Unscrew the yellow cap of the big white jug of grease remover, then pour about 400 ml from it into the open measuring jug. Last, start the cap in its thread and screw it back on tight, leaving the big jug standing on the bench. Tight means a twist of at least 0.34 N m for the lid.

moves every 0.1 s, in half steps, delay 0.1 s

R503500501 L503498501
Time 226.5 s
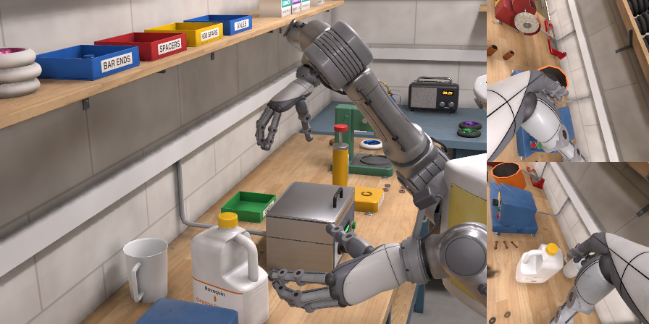C518 R526610626500600500408500461104t509490633i525612635m507613635r489613631e546549558 L520607467438504579570456557104t509510633i525388635m506387635r489387631e620643394

R503496501 L503496501
R501488502e497492497 L501488502e498492501
R501476502e497480499 L501476504e498480501
R503466503e497468499 L503464503e498468501
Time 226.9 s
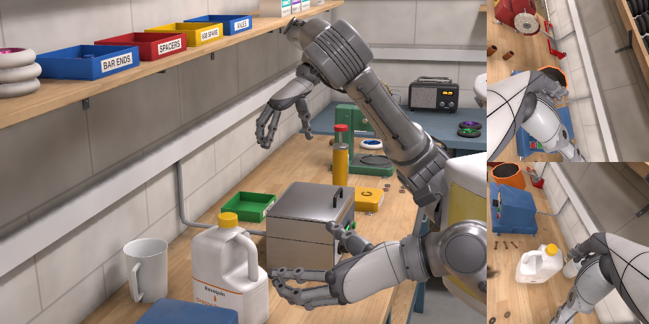C518 R526608626500600500408500460104t509490633i525612635m507613635r489613631e546548558 L520606467438504579570456557104t509510633i525388635m506387635r489387631e620642394

R503458503e499462498 L503456503e498462501
R503450503e499458496 L503448503e496454501
R503446501e501458496 L503444501e494452502
R501450502e499460496 L503450501e496454501
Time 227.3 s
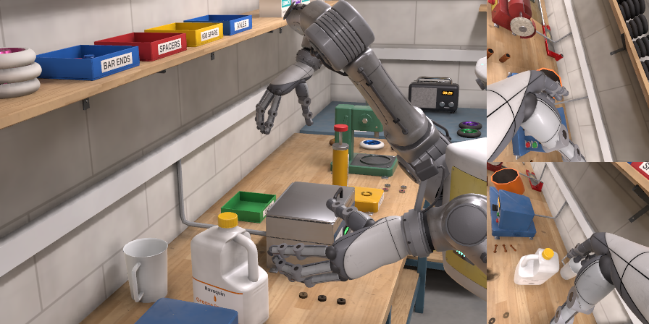C518 R526598626500600500408500460104t509490633i525612635m507613635r489613631e546539558 L521596468438504579570456557104t509510633i525388635m506387635r489387631e620633394

R501456502e497462497 L501456502e498460501
R503458501e497462497 L501456502e498460501
R503458503e499460496 L503454503e498460501
R503460503e497462499 L503458503e498462501
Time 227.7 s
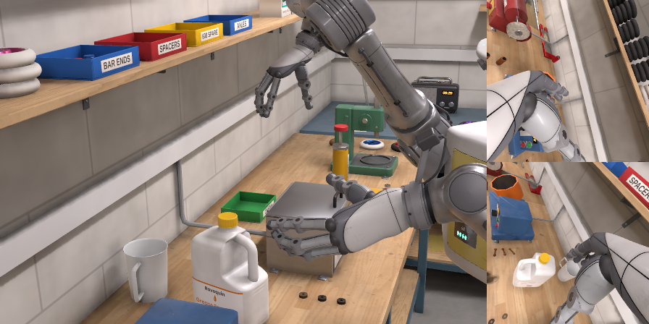C518 R526588626500600500408500460104t509490633i525612635m507613635r489613631e547530558 L520586467438504579570456557104t509510633i525388635m506387635r489387631e619623394

R503458503e497462497 L503458503e498462501
R503460501e497462497 L501460502e498462501
R501460502e497462497 L501458502e498462501
R501458502e497462497 L503456501e498460501
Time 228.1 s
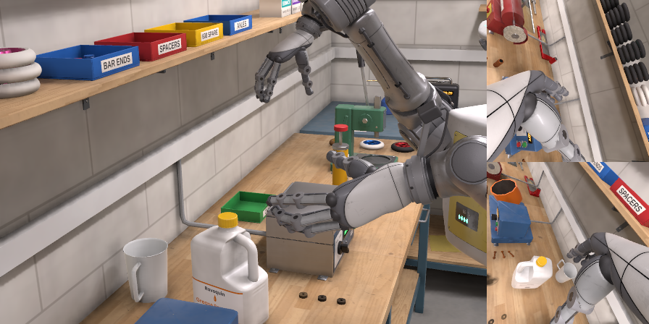C518 R526580626500600500408500461104t509490633i525612635m507613635r489613631e547521558 L520578467438504579570456557104t509510633i525388635m506387635r489387631e619615394

R503456503e497462497 L503456503e498460501
R503458503e497462497 L503458503e498462501
R503458503e497462497 L503458503e498462501
R503460501e497462497 L503458501e498462501
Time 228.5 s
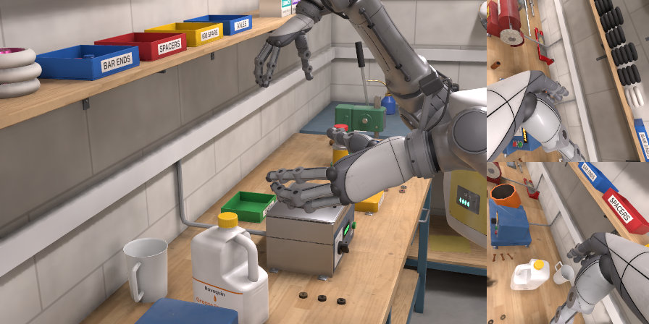C518 R526571626500600500408500460104t509490633i525612635m507613635r489613631e547512558 L520568467438504579570456557104t509510633i525388635m506387635r489387631e619606394

R503458501e497462497 L503456501e498460501
R501456502e497460497 L503456501e498460501
R501462504e495460497 L501460504e500462500
R503472503e493466498 L501470504e501470502
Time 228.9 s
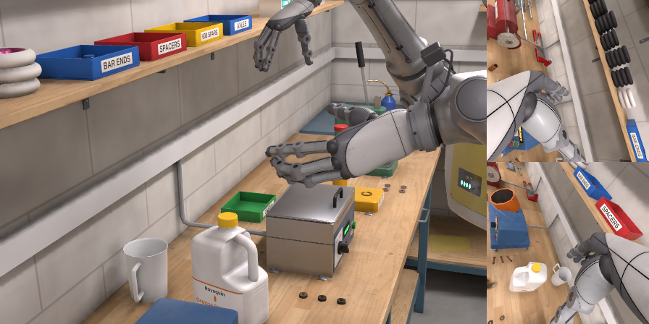C518 R526563626500600500408500460104t509490633i525612635m507613635r489613631e547503558 L520560467438504579570456557104t509510633i525388635m506387635r489387631e620597393

R503484503e495480497 L503482503e501484502
hold
hold
hold
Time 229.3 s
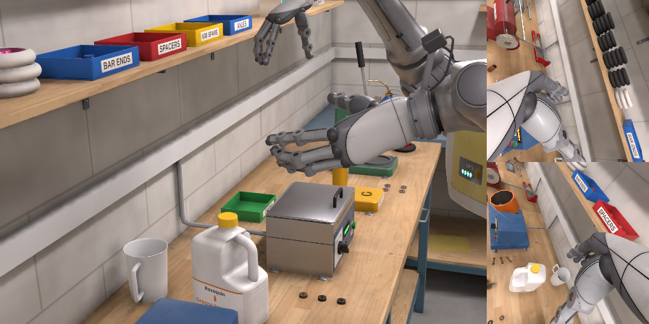C518 R526559626500600500408500461104t509490633i525612635m507613635r489613631e546498559 L521557467438504579570456557104t509510633i525388635m506387635r489387631e620592394

R503496501
hold
hold
Lr500504501
Lr499525499
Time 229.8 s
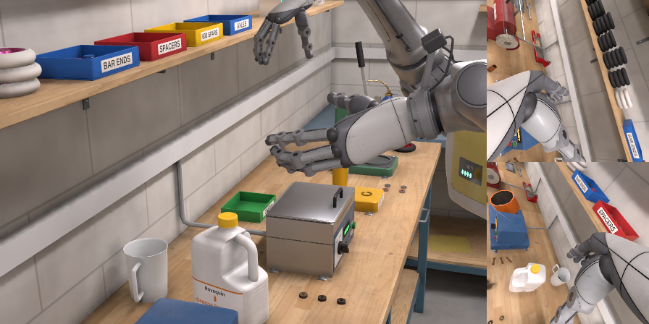C518 R526559626500600500408500461104t509490633i525612635m507613635r489613631e546498558 L521556467438504579570456557104t509510633i525388635m506387635r489387631e620592394

Li501500500r499561478
Lr500562450
Lr502537445
Lr502509464
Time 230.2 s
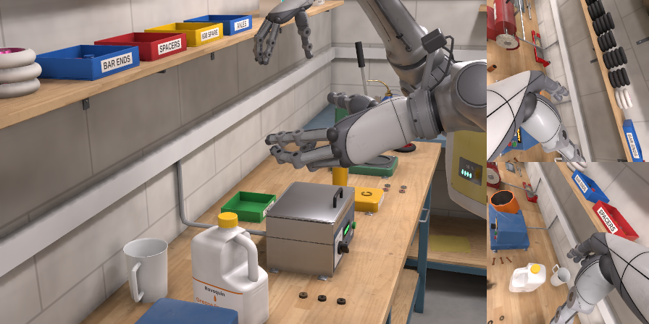C518 R526559626500600500408500461104t509490633i525612635m507613635r489613631e546498558 L520556467438504579570456557104t509510633i526388635m506387635r488448608e620592394

hold
Lr500500496
hold
Rr500496501
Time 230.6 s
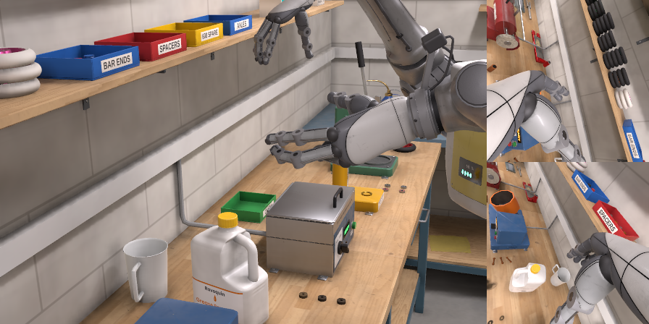C518 R526559626500600500408500461104t509490633i525612635m507613635r489613631e546498558 L521556467438504579570456557104t509510633i526388635m506387635r489457572e620592394

Rr499475498
Ri501500500r499439478
Rr500438450
Rr502463445
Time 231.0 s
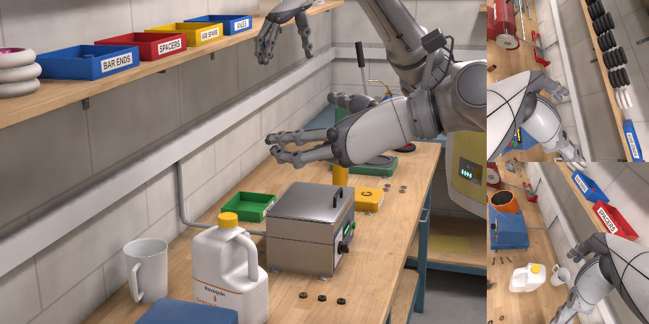C518 R526559626500600500408500461104t509490633i525612635m507613635r487565620e546498558 L520556467438504579570456557104t509510633i526388635m506387635r489457572e620592394

hold
Rr501500487
Rr501500496
R498502501498502501500t501504501i500497501m500498500r500500498
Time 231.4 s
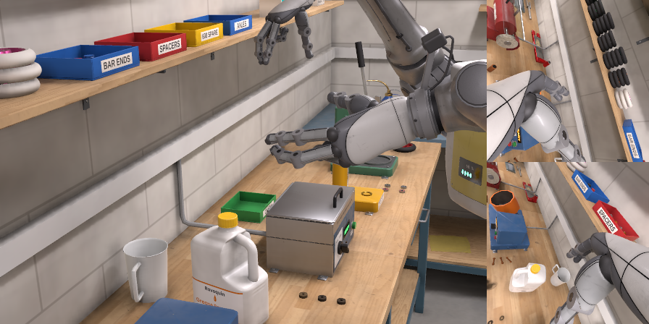C518 R526559626500600500408500461104t509490633i526612635m507613635r489543573e546498558 L521556467438504579570456557104t509510633i526388635m506387635r489457572e620592394

R482512497496504501500t501508501i500494501m500494500
R462526493492508502500t502510500i500491500m500491500
R442540489487514504500t502510500i500490500m500490500
R430550484482520503500t502510500i500491499m500489500
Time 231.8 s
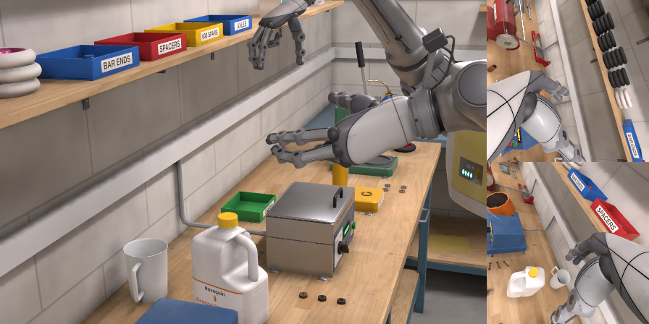C518 R520563624499600496406498465088t510500634i526603636m506605635r489543571e544500558 L521556467438504579570456557104t509510633i526388635m506387635r489457572e620592394

R429558480480522504500t501504500i500496500m500495500
R435562478480524504500t501504500i500496500m500495500
R440568477480526504500i500499500m500499500
R447572472480528502500t500509500i500495500m500495500r500500499
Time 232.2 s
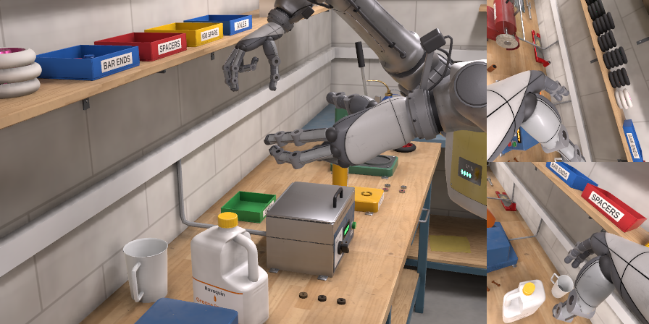C518 R504576619496598482402492481073t511507634i526596636m506597635r489543571e536508557 L520556467438504579570456557104t509510633i526388635m506387635r489457572e620592394

R458576471480528502500t500501500i500499500m500498500r501500500
R468580470480530502500i500499500e479540479
R478584469481530500500r500500501e481540479
R487586466480530498500e482544474
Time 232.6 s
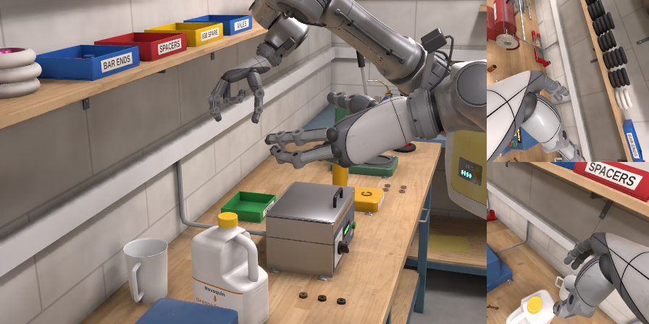C518 R496590612491595471400491501068t512510634i526594636m506594635r490543571e530517554 L520556467438504579570456557104t509510633i526388635m506387635r489457572e620592394

R498590465482530497500e482548474
R502590466483532499500e485548471
R506588467485530498500e485550473
R508590470487528498500e485552478
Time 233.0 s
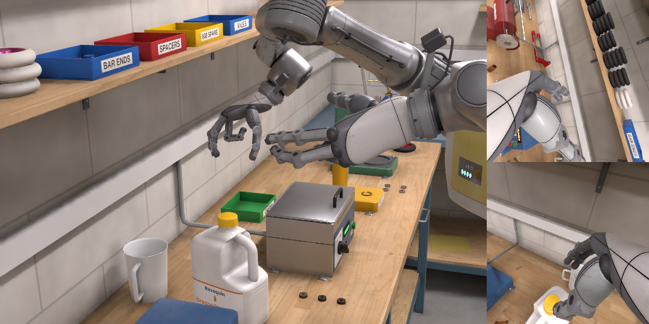C518 R493612603484590460404495527070t512508634i526594636m506594635r489543572e526526549 L520556467438504579570456557104t509510633i526388635m506387635r489457572e620592394

R501592477487526498500
R492588488489520497500
R484576501493512498500
R478558509498506501500
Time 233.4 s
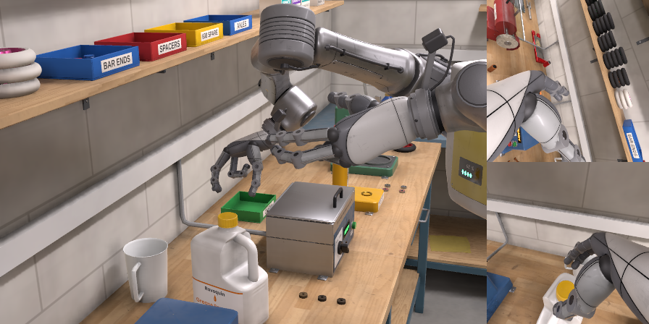C518 R492631598478587455410500543070t512508634i526594636m506594635r489543572e521538547 L521556467438504579570456557104t509510633i526388635m506387635r489457572e620592394

R479540513 L501498504
R485524511500502500500e490518507
R495510506
R501500502
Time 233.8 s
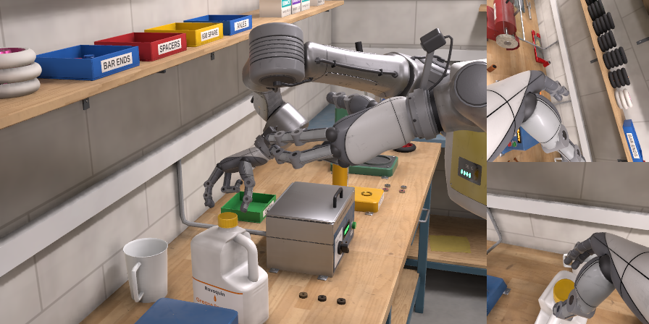C518 R488639600477586455411500545070t512508634i526594636m506594635r489543572e517546549 L520556467438504579570456557104t509510633i526388635m506387635r489457572e620592394

R503498501
hold
hold
hold
R503498503
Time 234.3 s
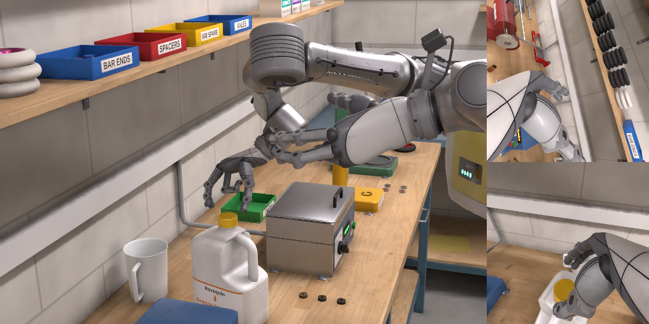C518 R488639600477587455411500545070t512508634i526594636m506594635r489543572e517546549 L520556467438504579570456557104t509510633i526388635m506387635r489457572e620592394

R504498505
hold
hold
R501514502
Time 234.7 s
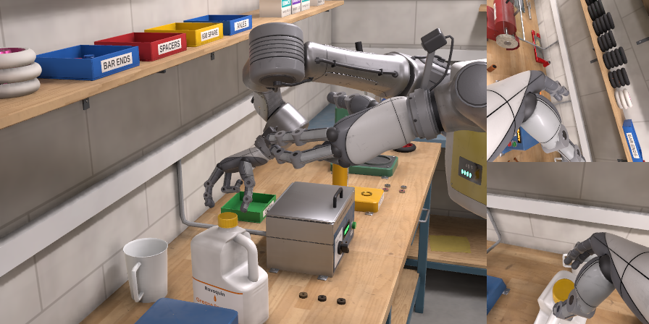C518 R488639601477587455411500545070t512508634i526594636m506594635r489543572e516546549 L520556467438504579570456557104t509510633i526388635m506387635r489457572e620592394

R499528503e495540489
R499536503e496562480
R501536502e497554482
R501528502
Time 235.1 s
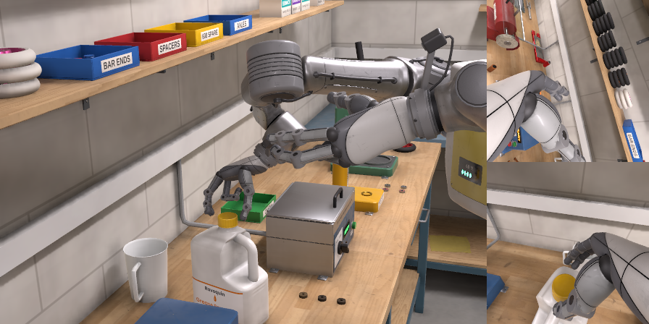C518 R488645601477587455411500545070t512508634i526594636m506594635r489543572e515554548 L520556467438504579570456557104t509510633i526388635m506387635r489457572e620592394

R501518502
R503510503500498500500
hold
hold
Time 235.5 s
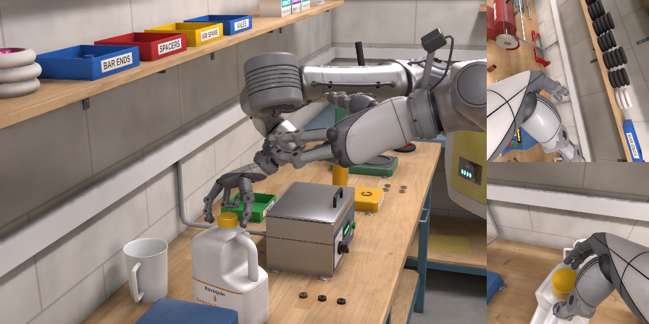C518 R488649601478587455410500544070t512508634i526594636m506594635r489543572e514559547 L520556467438504579570456557104t509510633i526388635m506387635r489457572e620592394

hold
Rt501503500i500497500m500497500
Rt501507500i500494500m500493500
Rt502510500i500491500m500490500
Rt502511500i500489500m500489500
Rt502510500i500489500m500489500
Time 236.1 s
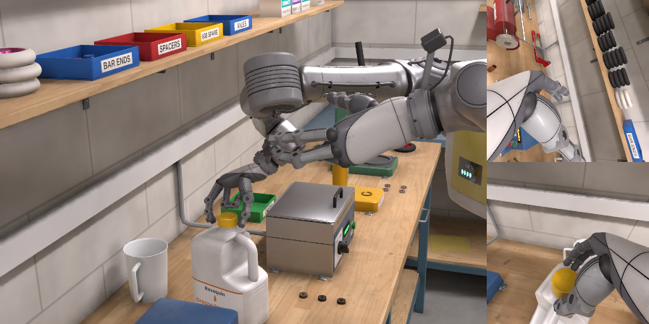C518 R487649601478587455410500544057t513515634i526588636m506588635r489543572e514559548 L520556467438504579570456557104t509510633i526388635m506387635r489457572e620592394

Rt500497500i500489500m500489500
Ri500494500m500493500
Ri500494500m500501500
Rt501508499i500497499m500497498r500500499
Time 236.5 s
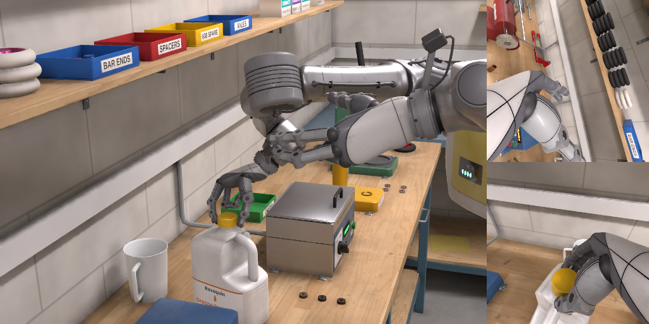C518 R487649601478587455410500544044t513515634i526576636m506576636r489543572e514559548 L521556467438504579570456557104t509510633i526388635m506387635r489457572e620592394

Rt502523496i499491497m500490496r500500497
Rt503535492i498485495m500484494
Rt503536491i498483495m500483494r500500497
R501496502t503536491i497482495m500482494r500500497
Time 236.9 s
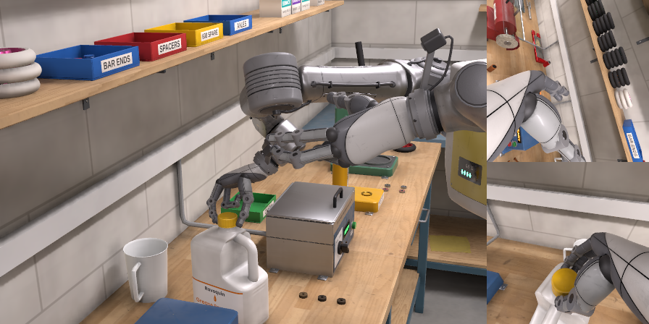C518 R487649601478587455410500544040t513518634i526574635m506575635r489543569e514559548 L520556467438504579570456557104t509510633i526388635m506387635r489457572e620592394

R501492502t503536490r500500497
R501486502t503536490r500500497
R503480501t503537489r500501497
R504474501t503537489r500501497
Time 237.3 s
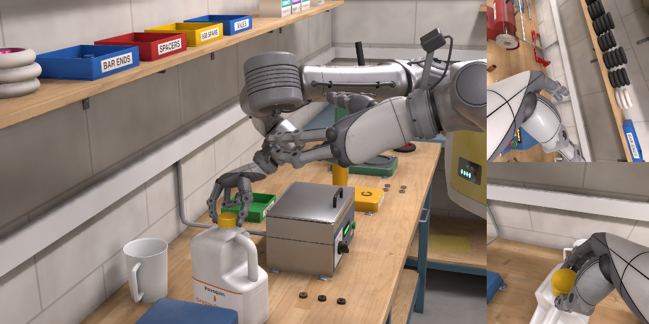C518 R487649601478587455410500544039t513518634i525573635m507575635r489544565e515558547 L520556468438504579570456557104t509510633i526388635m506387635r489457572e620592394

R505470503t503536489i498482494r500501497
R506468505t503536489m499482493
Rt503536490r500501498
Rt503536490
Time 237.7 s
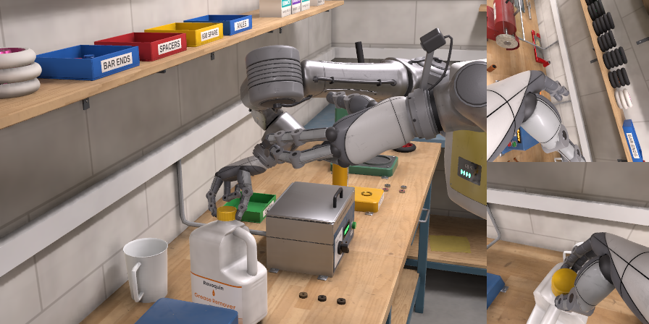C518 R487644601478587455410500544039t513519634i526573635m507575635r489545562e516555547 L520556467438504579570456557104t509510633i526388635m506387635r489457572e620592394

Rt503536490r500502499
R503494501t503536490
Rt503535490
Rt502535490m500483493
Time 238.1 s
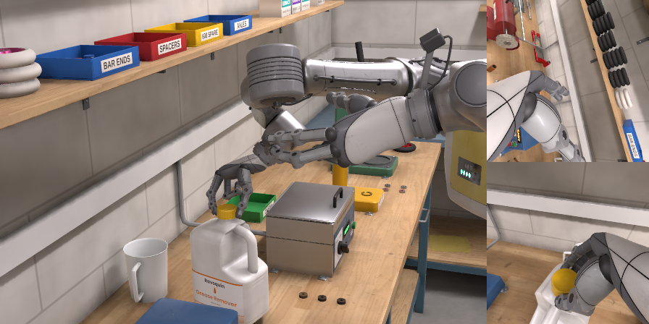C518 R487644601478587455410500544039t513519634i526573635m506575635r489547560e516555546 L520556468438504579570456557104t509510633i526388635m506387635r489457572e620592394

R506492500t502535490
Rt502535490i497483494
Rt502535490i497483495
Rt502535490
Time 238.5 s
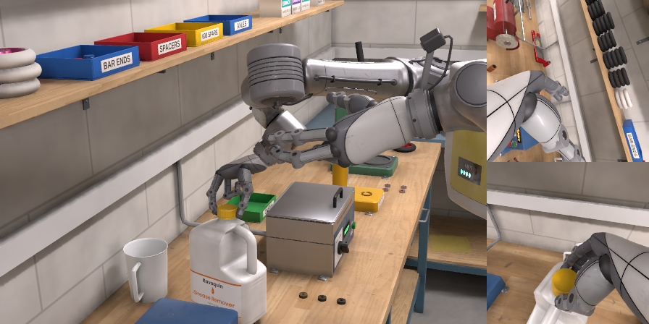C518 R487643600478587455410500544039t513518634i526573635m507575635r489547560e516555546 L520556468438504579570456557104t509510633i526388635m506387635r489457572e620592394

R503492501t502535490
Rt502535490
Rt502535490
Rt502535490
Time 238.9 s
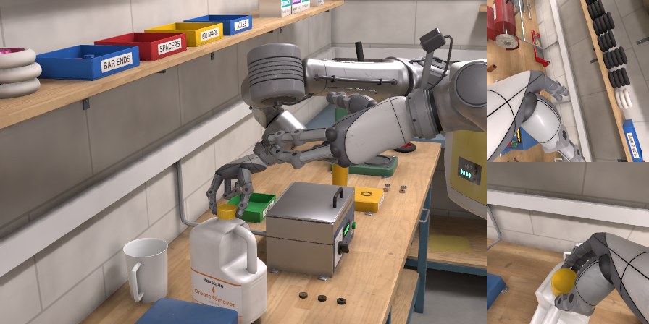C518 R487643600478587455410500544039t513518634i526573636m507575635r489547560e516555546 L520556468438504579570456557104t509510633i526388635m506387635r489457572e620592394

R504494501t502535490
R510494499500494500500t502535490
R518494497500488500500t502534491
R525492492500482500500t502534491i498483495e495504512
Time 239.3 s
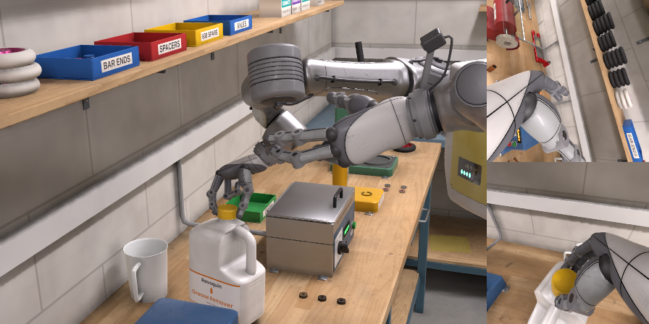C518 R488643600479587455410500543039t513518634i526573636m507575635r489547560e516555546 L520556467438504579570456557104t509510633i526388635m506387635r489457572e620592394

R530490489498476501500t502534491
R536490487498468501500t502534491
R539492484500464500500t502534491i498484495
R541494483500464500500t502534490m499484494
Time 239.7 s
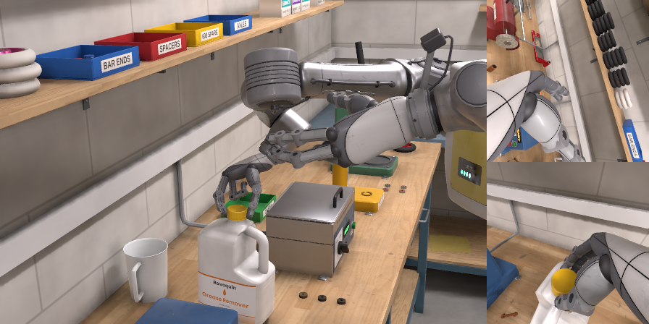C518 R493643598485587452405500530039t513518634i526573636m507575635r489547560e514557549 L520556467438504579570456557104t509510633i526388635m506387635r489457572e620592393

R542492481497464499500t502534491
R540492481498462501500t502535491
R538492482498462501500t502536490i497483494m500483493e495514510
R537494484499464498500t502536490e496500514
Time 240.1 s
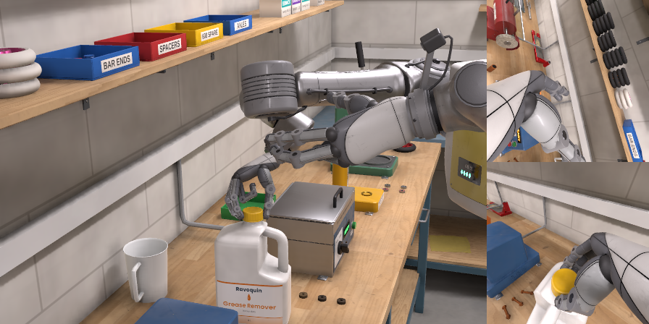C518 R503643593500587450400500500039t513518634i527573636m506575635r489547560e513563550 L520556467438504579570456557104t509510633i526388635m506387635r489457572e620592394

R537494484499464498500t502535490i497484495e496486514
R535492485498464501500t502535490e495478516
R533492484498462501500t502535490e497478516
R533494484498462501500t502535490e499480509
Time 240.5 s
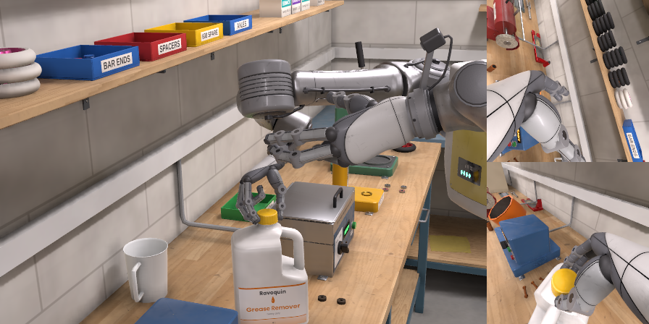C518 R511643589513587452404500473039t513518634i526573635m507575635r489547560e511562553 L520556468438504579570456557104t509510633i526388635m506387635r489457572e620592394

R533494486499464498500t502535490e502484506
R535492485499464498500t502535490e505490494
R533492484500464500500t501535490e507486487
R532494482500464500500t501535490e508482491
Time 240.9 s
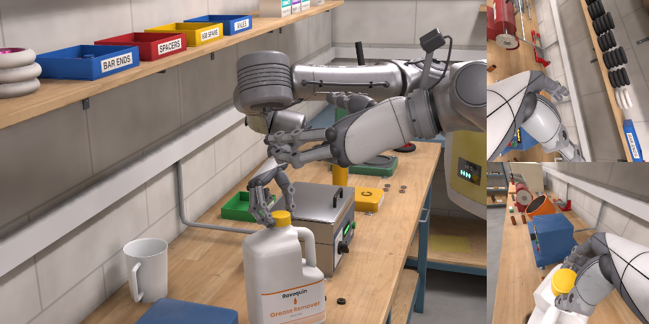C518 R517643586524587457413500451039t513518634i526573636m507575635r489547560e511559554 L520556468438504579570456557104t509510633i526388635m506387635r489457572e620592394

R534494481499464498500t501534491e511498482
R536494482499464498500t501534491e513500469
R538494480500464500500t501534491e515492474
R537494478498464501500t501534491e514480483
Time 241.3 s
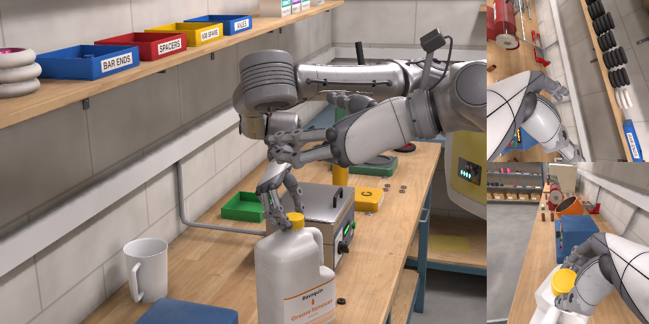C518 R525643581537587466432500427039t513518634i526573636m507575635r489547560e513558551 L520557468438504579570456557104t509510633i526388635m506387635r489457572e620592394

R538496480500464500500t501534491m499484494e514470485
R538496482501464497500t501535490e517472480
R538494482501464497500t501535490e523488466
R535494483500468500500t501535490e525504459
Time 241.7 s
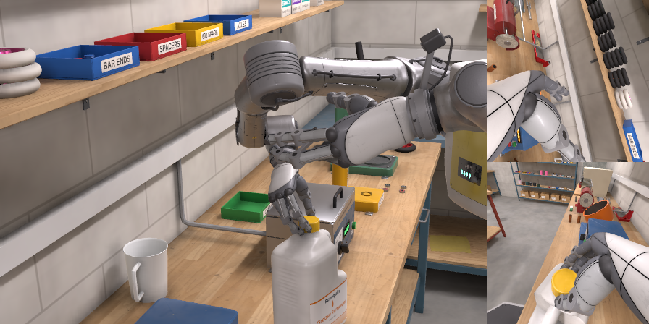C518 R534644577544587477454500411039t513518634i526573636m506574635r489547560e516554547 L520556467438504579570456557104t509510633i526388635m506387635r489457572e620592394

R528494483498472501500t501536490m500483493e522504464
R525494486499478498500t501536490e520504471
R520496492502484499500t501536489e519504473
R515496495500488500500t501535490e514502479
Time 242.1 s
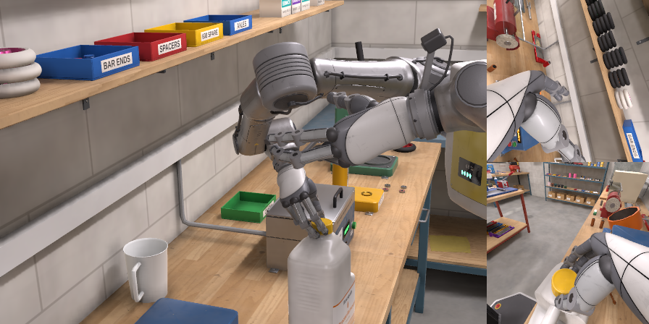C518 R540644573548587486473499404039t513518634i526573636m505574635r489547560e520555540 L520557467438504579570456557104t509510633i526388635m506387635r489457572e620592394

R510498497500490500500t501535490m501483493e510502486
R506506500t501535490e503510497
R503514501t501535490e498512501
R501514502t501535490
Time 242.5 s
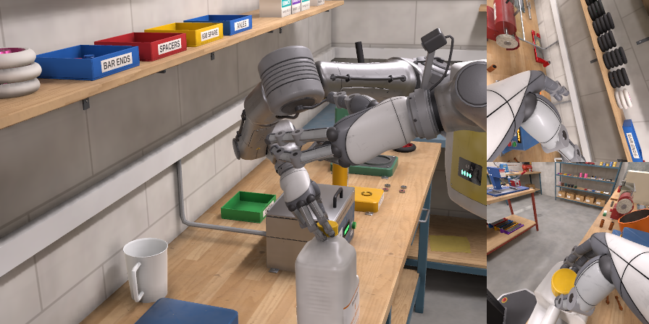C518 R542645572549587490480500402039t513518634i526573636m506575635r489547560e522556537 L520556467438504579570456557104t509510633i526388635m506387635r489457572e620592394

R499508503t500534491m500484494
R501502502t500534491
R501498504t500534491
R503498503t500534491i497484495
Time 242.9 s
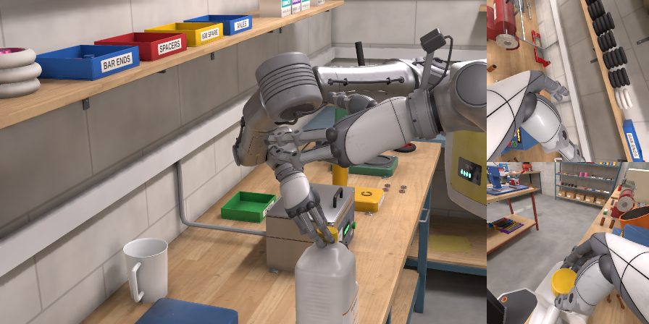C518 R542648572549587490480500402039t513518634i526573636m507575635r489547560e521559537 L520556467438504579570456557104t509510633i526388635m506387635r489457572e620592394

Rt500533491
Rt500533491
Rt500533491
Rt500534491
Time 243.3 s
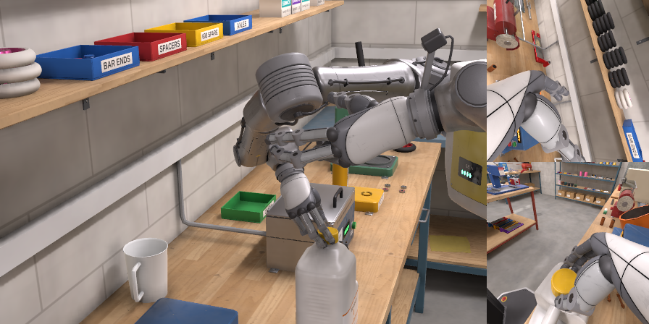C518 R542649572549587490480500402039t513518634i526573636m507575635r489547560e521559537 L520556467438504579570456557104t509510633i526388635m506387635r489457572e620592394

R501500504t500529493i498487496m499486495
Rt500512498i499494499m500494498
R501498502t500499500i500501500m501500500
Rm500501500
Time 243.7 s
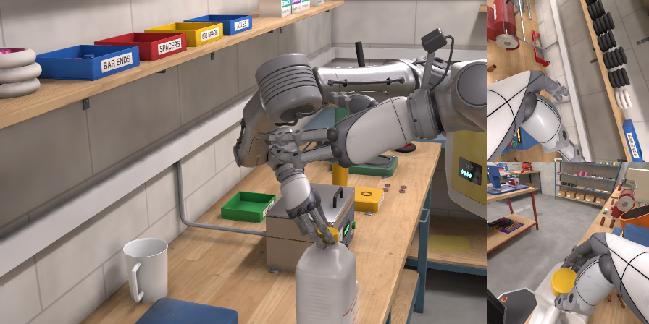C518 R542649572549587490480500402040t513518634i526573636m507575635r489547560e521559537 L521556467438504579570456557104t509510633i526388635m506387635r489457572e620592394

Ri500501500m500501500
Rt500500499m500501500
Rt500499500i500502500m500502500
Rt499496500i499507500m500506500r500499502
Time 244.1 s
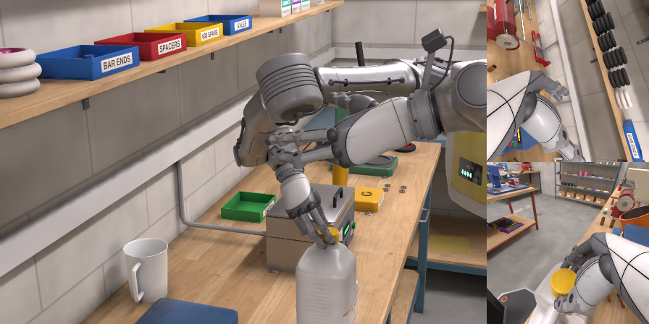C518 R542649572549587490480500402044t513515634i526575636m507577636r489547560e521559537 L520556467438504579570456557104t509510633i526388635m506387635r489457572e620592394

Ri499512499m500509500r500498506
Rt499495500i499513500m500511500r500497507
Ri500509500m500509500r500498507
Rt500498500i500504500r500499505
